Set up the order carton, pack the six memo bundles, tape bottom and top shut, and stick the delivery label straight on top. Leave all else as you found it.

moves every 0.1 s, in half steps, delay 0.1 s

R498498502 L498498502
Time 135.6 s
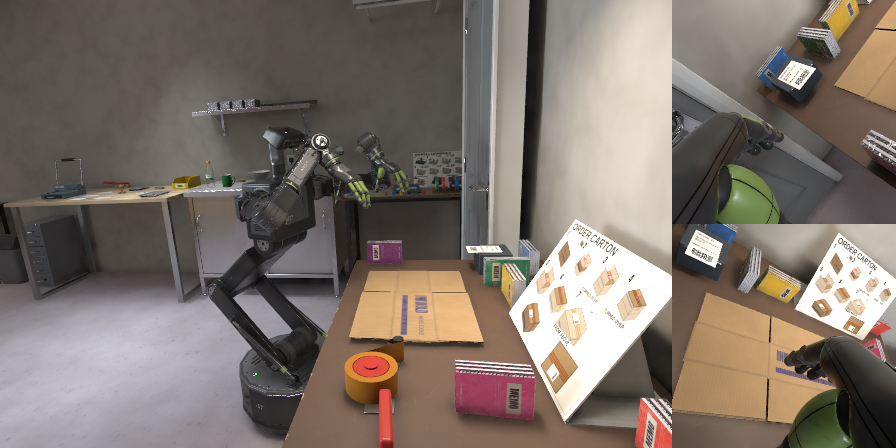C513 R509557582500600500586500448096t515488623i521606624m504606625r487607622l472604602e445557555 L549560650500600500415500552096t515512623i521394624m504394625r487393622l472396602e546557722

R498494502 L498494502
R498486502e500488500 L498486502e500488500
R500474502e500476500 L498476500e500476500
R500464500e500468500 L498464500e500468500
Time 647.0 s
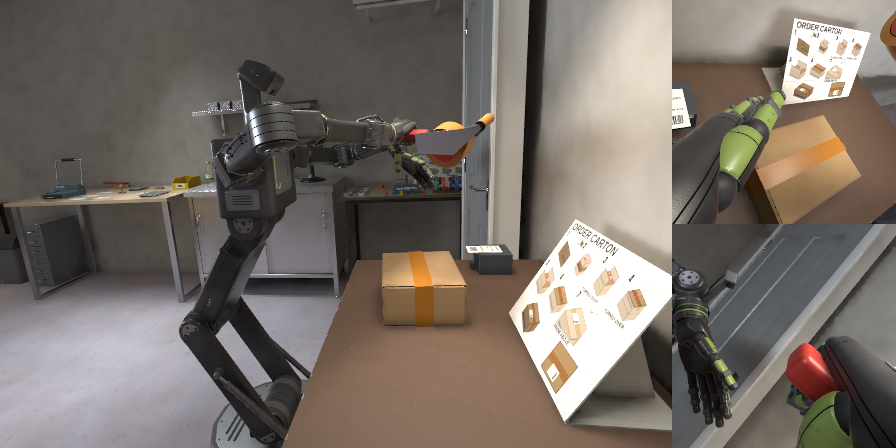C513 R553513551549568555535427559061t516464606i523540564m506539565r489531561l478527559e470492455 L553538587452550428413469538029t556396574i527356597m504347602r483355597l460375583e503525686

R488516516464492481500 L519460509490490529500
R486516516464492481500i499503500m500502499 L519462509490490529500
R486518516465492479500i499505500m500503499 L519462509490490529500
R486518514465492479500i499506500m500504499 L519462507490490529500e512486489
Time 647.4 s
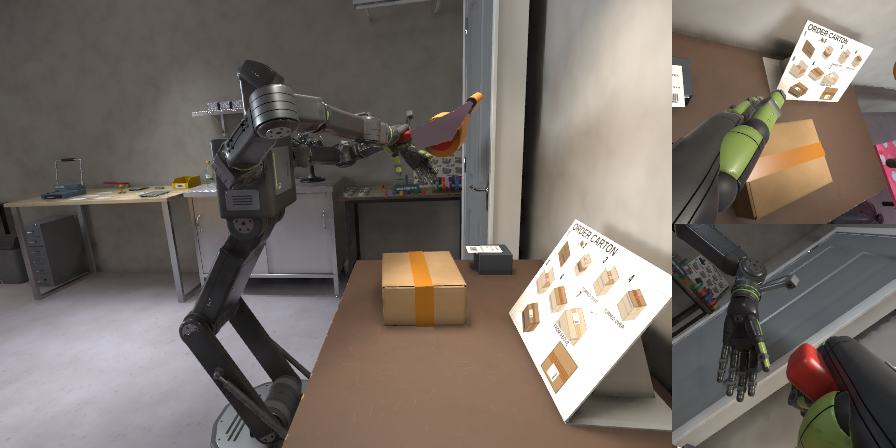C513 R551518554556572541522440577061t516464606i521541564m505539565r489531561l478527559e471484460 L558529589448532421419453534029t556396574i527356597m504347602r483355597l460375583e505524684

R486518514465492479500m500504497 L517462506490490529500
R486518514465492479500i500503496m500503495 L517460508490490527500
R486518516466490481500i501501493m500502493 L517462508490490527500
R486516516466492481500 L517462508488490529500
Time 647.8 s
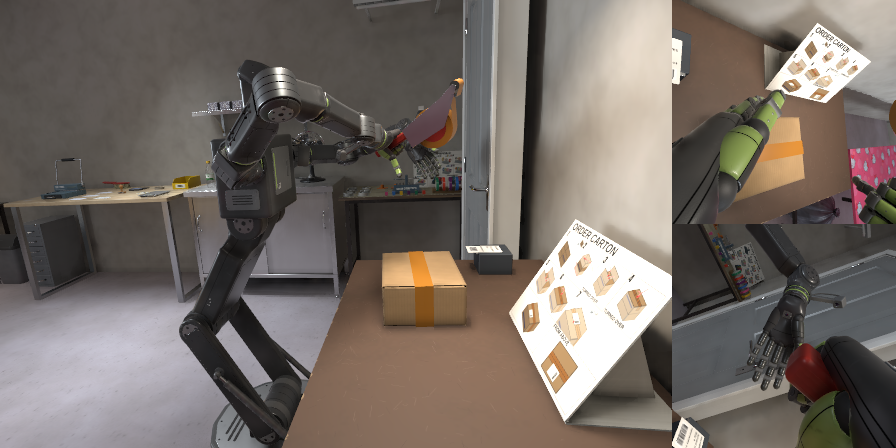C513 R549523557564572527509458591064t516464606i520544567m505541566r488531561l478528560e472475465 L563520591449514415428439533029t556396574i527356597m504347602r483355597l460375583e507522682

R486518514465492479500 L517462508488490529500
R486520514467492479500i501499497m500499498 L515460508490490529500
R486520514466492481500i501499496 L515460506490490529500
R486520514466492481500i501499495m500500497 L516460504490490529500
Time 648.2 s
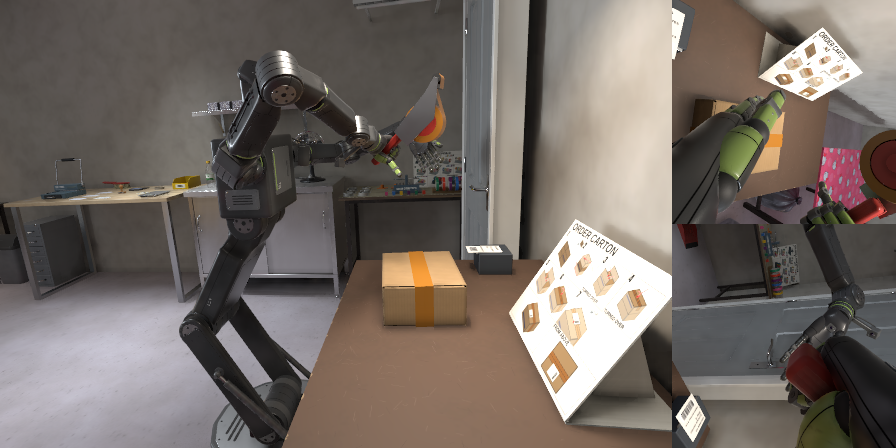C513 R547528560573567514499481598062t516464606i521542565m505540565r488531561l478528559e473467474 L567511593455496411440427533029t556396574i527356597m504347602r483355597l460375583e509520680

R486518514467492479500i500501494m500501496 L515462506490490529500
R486518512470492482500i500502493m500502495e505470553 L513464506490490525500
R491508505483496490500i499502494m500503494e504484531 L506478503494494513500
R494500499e502494512 L500492498
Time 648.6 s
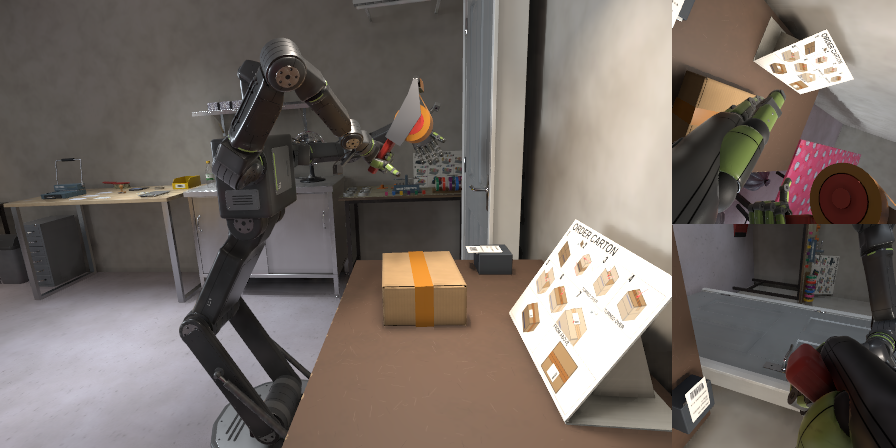C513 R545532563581559504491506599062t515464606i521541564m505540565r488531561l478528559e474458486 L572503595465481409454418535029t556396574i527356597m504347602r483355597l460375583e511518678

R497496495500500498500e501498504
Ri500502499m500501499e502502502 L497498495
Ri501503498m500502498
Ri501504498
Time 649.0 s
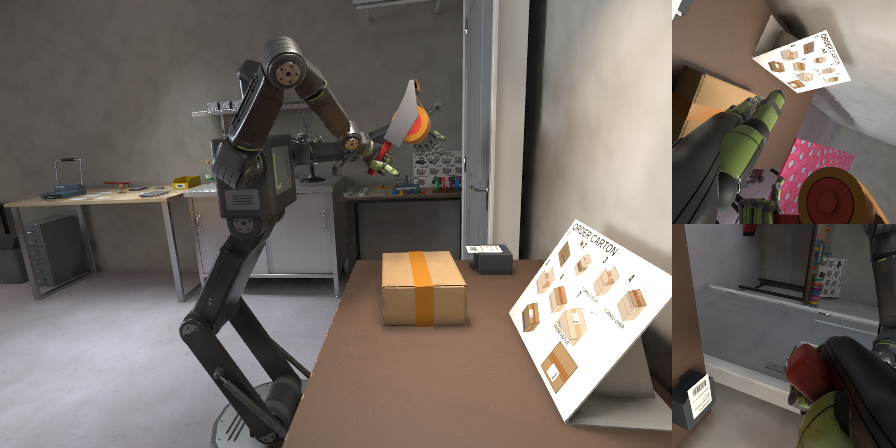C513 R545533563582558503491508599062t515464606i520541565m505540565r488531561l478528559e474458487 L572502594466479408456418535029t556396574i527356597m504347602r483355597l460375583e511518678

Rm500502496
Ri501502495m500503495
R496494499502500498500i501502494m500502494
R494494501 L495496495
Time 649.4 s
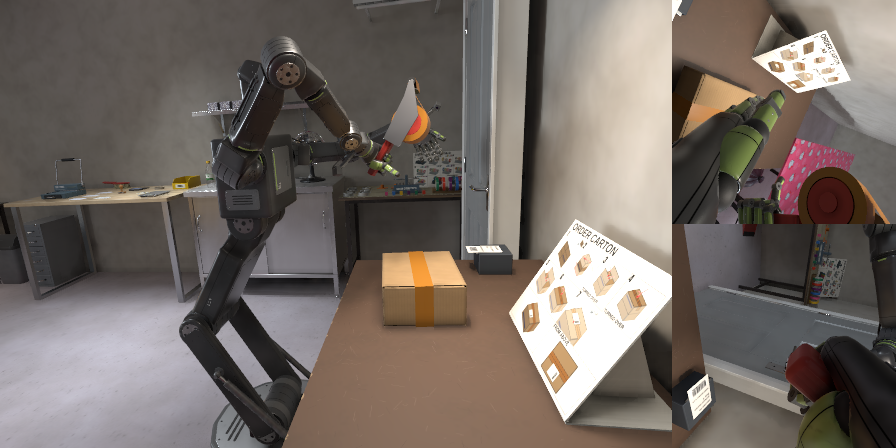C513 R545533563582558503491508599063t516464606i521543566m505540565r488531561l478528559e474458487 L572502595466479408456418535029t556396574i527356597m504347602r483355597l460375583e511518678

R494496499e501496506
Ri499500497m500500498e501496508
Ri498500497
Ri498501496m500501497
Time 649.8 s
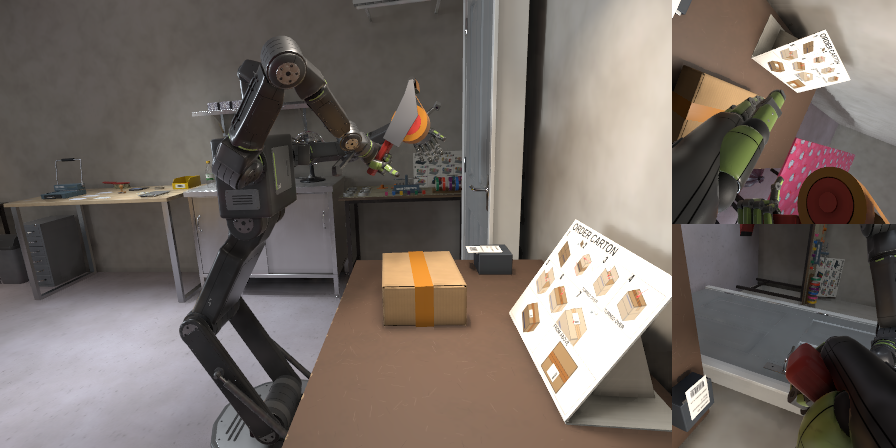C513 R544533563582557503491507599062t516464606i521542565m506540565r488531561l478528559e474457487 L572502594466479408455418535029t556396574i527356597m504347602r483355597l460375583e511518678

Ri498502494m500502496 Lt505503501i500501501
Ri499502494m500503495 Lt525524511i498504504m500503503r500501501
Ri500502494 Lt528557527i496509507m500508505r502504503l502501501
L496498497t506589539i495512509m500515506r503506504l506501501
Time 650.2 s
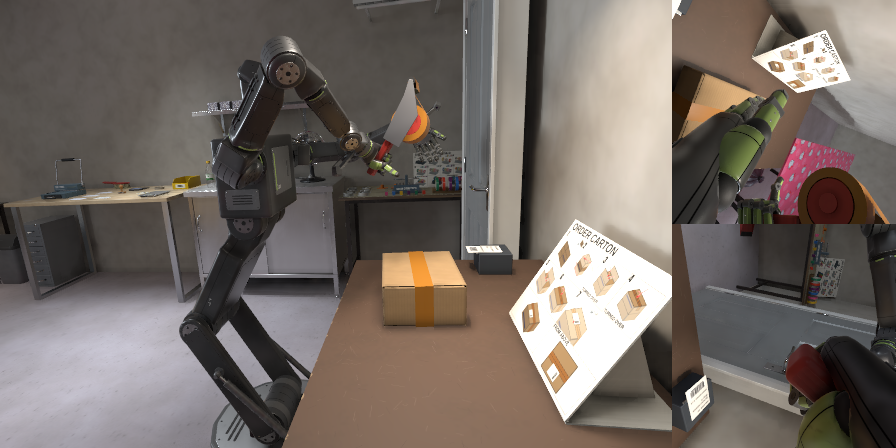C513 R544533563582557503491507599062t515464606i519542565m505540565r488531561l478528559e474457487 L572502594466479408456418535033t563400576i526358598m504348602r483355598l460375583e511518678

Lt462604531i496510506m500519503r504511505l508500500
Lt434590508r503507503l507499499
Lt446556494
Lt470527489r501503501l502500500
